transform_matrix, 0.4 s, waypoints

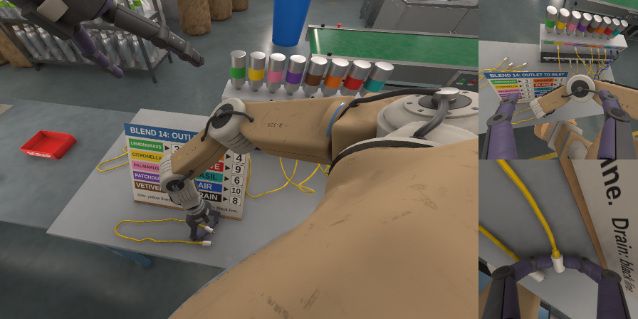R 300 -139 -2, -26 -2 -97, 6 -100 0, 11, tips 0 -14 128, 0 13 129. L 366 -165 554, 11 -57 -82, -83 -51 25, 126, tips 0 75 146, 0 -74 147. Base. Head -45 52. Camera 69 -54 699, 43 -43 -79, -71 -71 0
right matrix: 0.965 0.063 -0.256 0.300 0.061 -0.998 -0.018 -0.139 -0.257 0.002 -0.967 -0.002; gripper: 0.011; thumb: 0.000 -0.014 0.128; index: 0.000 0.013 0.129
left matrix: 0.555 -0.825 0.106 0.366 -0.646 -0.508 -0.570 -0.165 0.524 0.247 -0.815 0.554; gripper: 0.126; thumb: 0.000 0.075 0.146; index: 0.000 -0.074 0.147
base: 0.000 0.000 0.000
head: -0.785 0.909

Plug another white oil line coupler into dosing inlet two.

right matrix: 0.965 0.063 -0.256 0.265 0.061 -0.998 -0.018 -0.155 -0.257 0.001 -0.966 0.041; gripper: 0.000; thumb: 0.000 -0.004 0.124; index: 0.000 -0.001 0.121
left matrix: 0.555 -0.825 0.105 0.366 -0.646 -0.508 -0.570 -0.165 0.523 0.248 -0.815 0.554
